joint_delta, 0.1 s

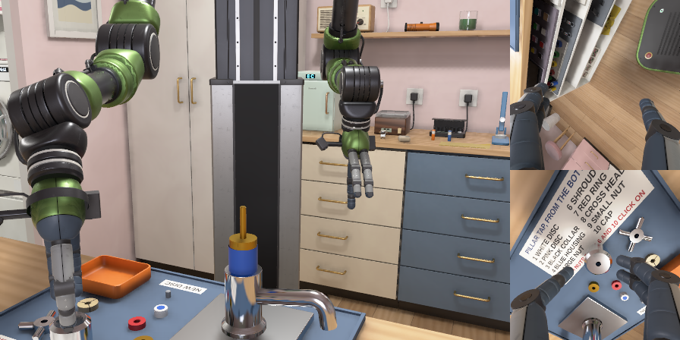R joints 1 34 51 20 -49 147, 723 -205 86, 0 0 -100, -92 -39 0, 61, tips 0 -40 146, 12 38 146, -12 39 146. L joints 0 -39 129 0 -104 0, 254 220 84, 44 0 -90, -90 0 -44, 126, tips 0 75 145, 12 -74 147, -12 -74 147. Torso joints 779. Base. Camera 1268 41 375, -97 -3 -22, -3 100 0

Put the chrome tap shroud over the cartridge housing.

R500501495502504498501t500500500i500500500m500500500 B500500500
